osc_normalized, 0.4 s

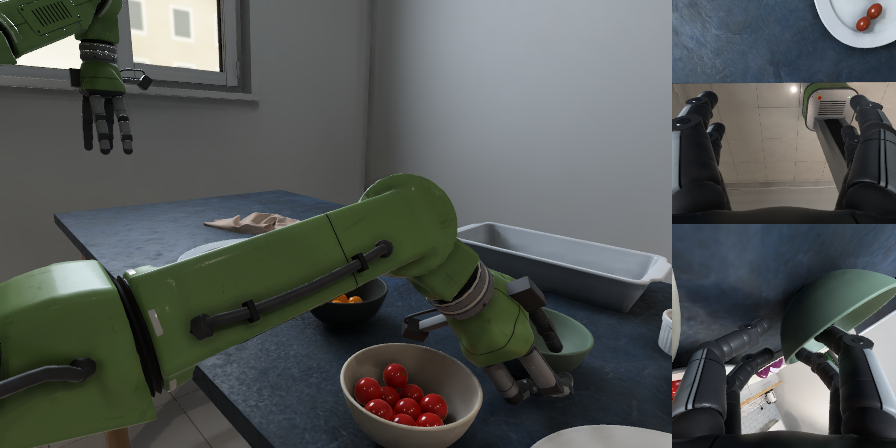R 734 -294 938, 70 -26 -66, 67 56 49, 23, tips 18 -19 146, 18 20 146, -18 20 147, -18 -19 147. L 503 447 1134, -2 -2 -100, -3 -100 2, 126, tips 18 74 147, 18 -74 147, -18 -74 147, -18 74 147. Camera 299 -437 1189, 65 72 -24, 75 -67 3

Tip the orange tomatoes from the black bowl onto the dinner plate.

[-0.108, 0.030, 0.347, 0.038, 0.017, 0.001, 0.48, 0.000, -0.031, 0.000, 0.000, 0.028, 0.001, 0.000, 0.032, 0.000, 0.000, -0.030, 0.004, 0.000, 0.000, 0.000, 0.000, 0.000, 0.000, -1.00, 0.000, 0.000, 0.000, 0.000, 0.000, 0.000, 0.000, 0.000, 0.000, 0.000, 0.000, 0.000]
